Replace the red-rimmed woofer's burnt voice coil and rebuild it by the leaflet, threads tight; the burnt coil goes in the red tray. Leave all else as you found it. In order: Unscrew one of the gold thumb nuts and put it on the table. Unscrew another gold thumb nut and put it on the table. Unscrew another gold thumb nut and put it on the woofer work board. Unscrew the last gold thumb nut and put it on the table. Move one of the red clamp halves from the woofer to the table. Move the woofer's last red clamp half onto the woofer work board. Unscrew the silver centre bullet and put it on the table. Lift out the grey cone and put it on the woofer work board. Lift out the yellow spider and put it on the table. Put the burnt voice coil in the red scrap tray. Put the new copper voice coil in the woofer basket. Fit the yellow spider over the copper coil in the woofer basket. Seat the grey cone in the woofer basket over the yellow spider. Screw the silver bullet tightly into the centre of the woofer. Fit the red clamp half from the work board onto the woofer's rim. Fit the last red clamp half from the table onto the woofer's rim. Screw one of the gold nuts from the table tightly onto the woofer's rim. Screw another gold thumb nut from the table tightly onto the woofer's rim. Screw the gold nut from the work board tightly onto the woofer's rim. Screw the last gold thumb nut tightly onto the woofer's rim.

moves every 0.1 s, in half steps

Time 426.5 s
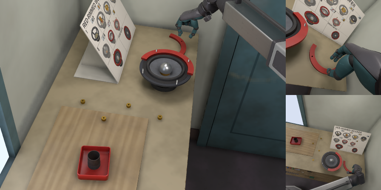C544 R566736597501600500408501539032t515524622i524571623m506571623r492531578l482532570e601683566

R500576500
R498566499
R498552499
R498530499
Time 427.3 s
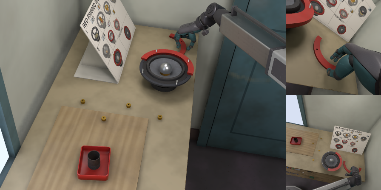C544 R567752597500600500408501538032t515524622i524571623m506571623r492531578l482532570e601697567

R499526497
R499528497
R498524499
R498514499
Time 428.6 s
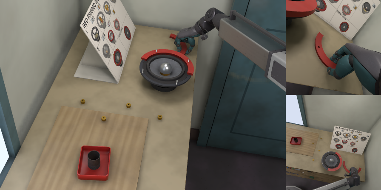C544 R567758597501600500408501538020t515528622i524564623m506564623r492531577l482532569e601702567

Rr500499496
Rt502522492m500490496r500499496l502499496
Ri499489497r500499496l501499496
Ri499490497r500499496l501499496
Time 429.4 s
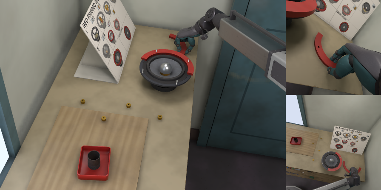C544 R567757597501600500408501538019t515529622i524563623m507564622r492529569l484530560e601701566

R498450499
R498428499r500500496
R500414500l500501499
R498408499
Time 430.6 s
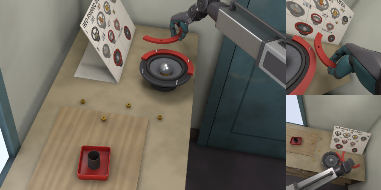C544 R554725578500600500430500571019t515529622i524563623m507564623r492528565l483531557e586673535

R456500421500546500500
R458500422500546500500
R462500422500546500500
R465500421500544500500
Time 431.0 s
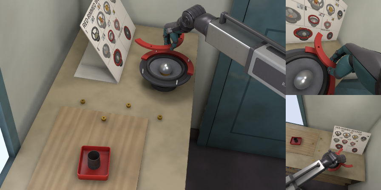C544 R544725559500600500462500593019t515529622i524563623m507564623r492528565l483531557e573673514

R466500419500546500500
R468500420500546500500
R471502422499546497500
R474502421498546499500
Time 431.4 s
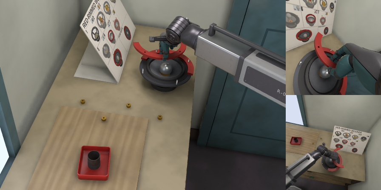C544 R537724541500600500495500600019t515529622i524563623m507564623r492528565l483531557e561673495

R477502420498546499500
R479502423498544499500t504521493m498489496r500501498
R480504426498544499500
R485512439499536497500
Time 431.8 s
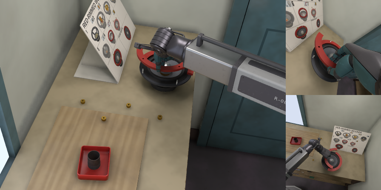C544 R533725526499600501525500597019t515529622i524563623m506564623r492529564l483531556e549673481

R490522460499524497500
R494522480496514498500
hold
Rt501521492m500490495
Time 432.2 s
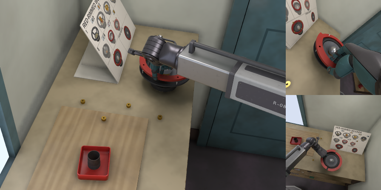C544 R532728518500600500540500592019t516529622i524564623m505563623r492529564l483531556e545676477

hold
hold
hold
hold
R501502503
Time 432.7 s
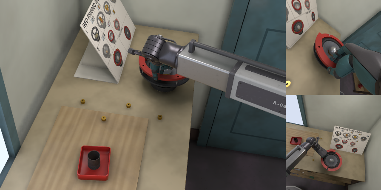C544 R532728518500600500540500592019t515530622i524564623m506564622r492529564l483531556e545676477

hold
hold
hold
R498508504502500501500
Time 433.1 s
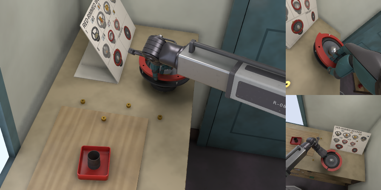C544 R532729518500600500540500592019t515530622i524564623m506564622r492529564l483531556e545676478

R498518508
R499522506502500501500
R499522502
R500522500
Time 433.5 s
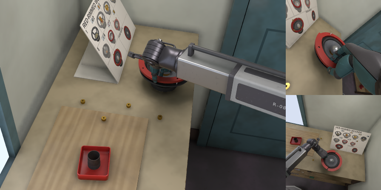C544 R532733519500600501540499592019t515529622i524563623m506563622r492529564l483531556e545680478

R499520502
R499512502
hold
Rt501521492m500491497
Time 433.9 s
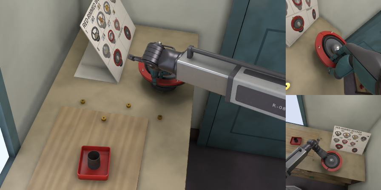C544 R532735519500600501540499592019t515529622i524563623m506563622r492529564l483531556e545682478

hold
R499498502
R499492502
R500484500
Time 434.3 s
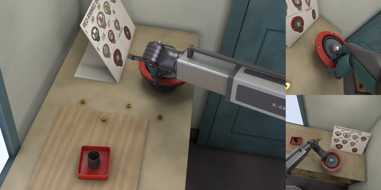C544 R532734519500600501540499592019t515529622i524563623m506564622r492529564l483531556e545682478

R499478502
R497478501
R499478502
R499480502
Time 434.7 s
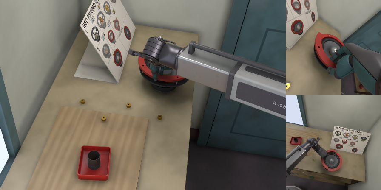C544 R532729519500600501540499592019t514529622i524563623m506564623r492529564l483531556e545678478

R499488502
hold
hold
R501510503499504497500
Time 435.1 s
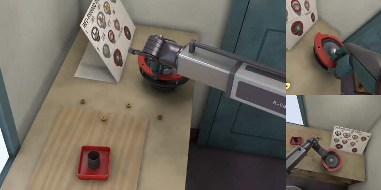C544 R531728519500600501540499592019t514530622i524563623m506564623r492529564l483531556e545676478

R502518505500508496500
R500522504500506496500
R499522502
R499522502
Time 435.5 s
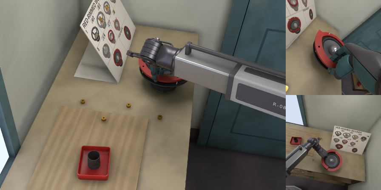C544 R532732520502600501544498590019t514529622i523562622m506563622r492529564l483531556e543680479

R499526502
Rt503523492i499492498
hold
hold
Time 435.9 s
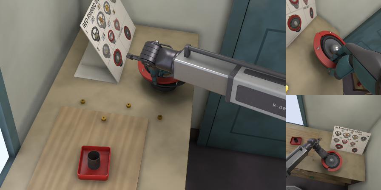C544 R532735520503600501544498590019t513528622i523561622m506563622r492529564l483531556e543682479

R501496503
R501488503
R499482502
R499478502
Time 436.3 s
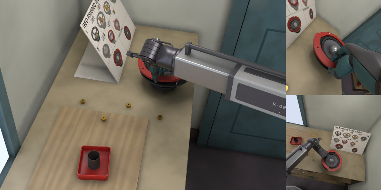C544 R532732520502600500544499590019t513529622i524562623m506564623r492529564l483531556e543680479

R500476500
R500480500
R499488502t505521492m499489495
hold
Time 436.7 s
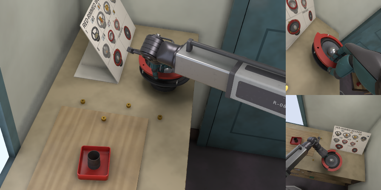C544 R532728520502600500544499590019t514529622i524563623m506564623r492529564l483531556e543677479

hold
hold
R498510499498500508500
R499520497498498514500t501521493i499489498m500490496
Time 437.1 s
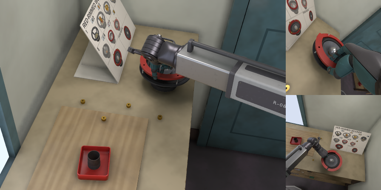C544 R532730520498600500543501590019t516529622i524564623m505564622r492529564l483531556e544677479

R501522498497498510500
R500520500
R499520502
R499520502
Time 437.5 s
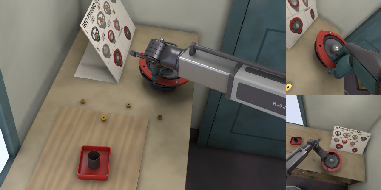C544 R532734519495600499543503590019t515528622i524562623m505563622r492529564l483531556e546680479

R499514502
Ri499493498m500493497
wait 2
R497498501
R497488501
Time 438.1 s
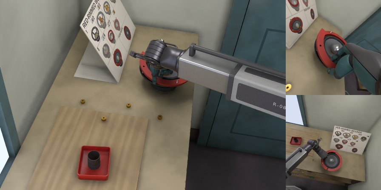C544 R532734520495600499543503590019t515528623i524562623m506562622r492529564l483531556e546681479

R499482502t501524491
R499478502500498500500
R500478500
R500480500t501522492i498491498
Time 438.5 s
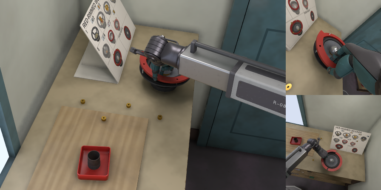C544 R532730519495600499542503591019t515529622i524563623m506563622r492529564l483531556e546677479

R499488502
hold
hold
hold
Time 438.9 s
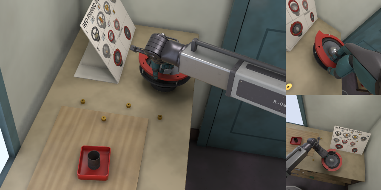C544 R532728520495600499542503591019t514529622i523563623m506564623r492529564l483531556e546676479

R497508501494502490500
R495518502488504483500i499490497m500490496
R494522504
R499522502497502496500
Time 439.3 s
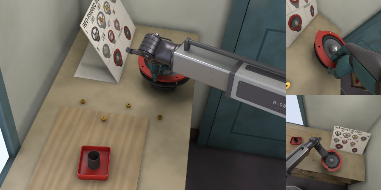C544 R531732520503600494544504590019t514529622i524562623m506563622r492529564l483531556e542678482

R500522500
R499526502
R499518502
Ri499492498m499492497
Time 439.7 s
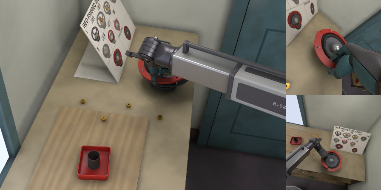C544 R531735519503600494545504589019t514528623i524562622m506563622r492529564l483531556e541681482

hold
hold
hold
R499490502
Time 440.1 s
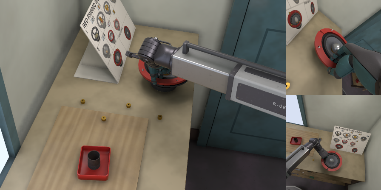C544 R531736519503600493545504589019t514529622i524562623m505563622r492529564l483531556e541681482

R499482502
R499478502
R499478502
R499480502
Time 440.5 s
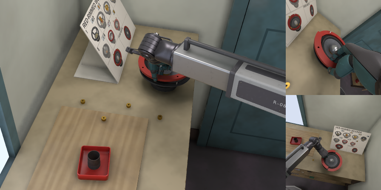C544 R531731520503600493545505589019t514529622i524563623m505564622r492529564l483531556e542677482

R499480502
hold
R500496500
Rt504521492i498490498
